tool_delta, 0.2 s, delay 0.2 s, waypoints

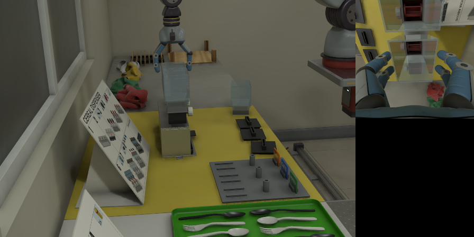R -31 368 1645, -1 100 -1, -100 -1 -6, 96, tips 18 -56 147, 18 56 147, -18 56 147, -18 -57 147. Base. Camera 649, -1 33 95, 100 4 0

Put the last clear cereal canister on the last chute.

R493492456501501500501t500500500i500500500r500500500 B500500500
